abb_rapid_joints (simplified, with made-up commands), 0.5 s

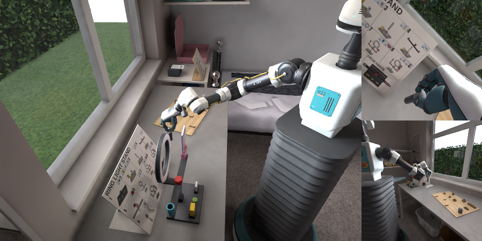R joints 7 53 102 25 -80 50, 457 -536 212, -1 -2 -100, 75 -66 1, 9, tips 16 33 125, 23 56 126, 2 58 126, -10 40 66, -22 39 59. Torso joints 451. Base. Camera 961 233 1002, -47 -62 -63, -78 63 -4
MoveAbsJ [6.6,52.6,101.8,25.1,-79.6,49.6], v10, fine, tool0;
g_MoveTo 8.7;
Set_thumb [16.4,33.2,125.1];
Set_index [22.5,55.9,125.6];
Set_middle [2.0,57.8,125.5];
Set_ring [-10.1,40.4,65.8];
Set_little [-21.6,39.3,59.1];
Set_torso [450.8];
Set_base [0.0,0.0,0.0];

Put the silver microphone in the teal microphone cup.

MoveAbsJ [7.1,52.1,101.3,24.8,-79.7,49.0], v40, fine, tool0;
g_MoveTo 0.0;
Set_thumb [16.6,56.0,116.6];
Set_index [20.3,45.4,121.7];
Set_middle [4.3,44.8,119.0];
Set_ring [-10.2,40.5,65.2];
Set_little [-21.3,39.3,59.2];
Set_base [9.0,4.7,1.3];
